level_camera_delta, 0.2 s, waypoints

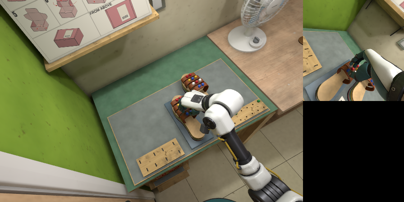R 26 724 332, -13 99 9, -81 -16 57, 16, tips 15 31 124, 24 62 126, 7 62 125, -10 40 66, -21 39 59. Base. Camera 896, -15 87 47, 99 17 0

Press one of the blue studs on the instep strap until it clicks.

R501495501506499509501t499498500i500500499m500500500r500501499l500500500 B500500500
